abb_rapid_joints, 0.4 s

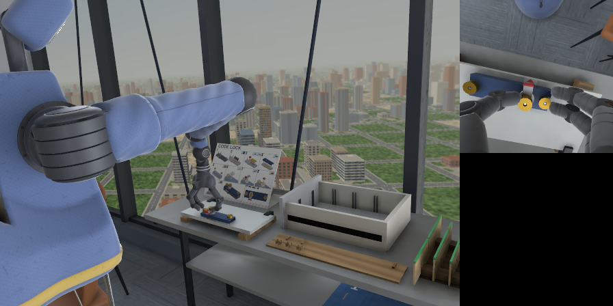R joints 95 -8 -115 75 -66 11 67, 747 262 74, -1 0 -100, -31 95 1, 49, tips 0 -38 159, 15 34 160, -15 34 160. Torso joints 736. Base. Camera -163 -959 684, 64 73 -23, 74 -67 -8
MoveAbsJ [95.1,-8.5,-114.9,75.1,-66.2,11.4,67.0], vmax, fine, tool0;
g_MoveTo 49.0;
Set_thumb [0.0,-37.9,159.2];
Set_index [15.2,33.5,159.6];
Set_middle [-15.2,33.7,159.9];
Set_torso [736.4];
Set_base [0.0,0.0,0.0];

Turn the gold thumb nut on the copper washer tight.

MoveAbsJ [94.9,-7.7,-115.0,74.1,-66.3,11.8,65.3], vmax, fine, tool0;
g_MoveTo 43.6;
Set_thumb [0.0,-32.1,158.1];
Set_index [15.2,33.9,159.6];
Set_middle [-15.2,33.8,159.9];
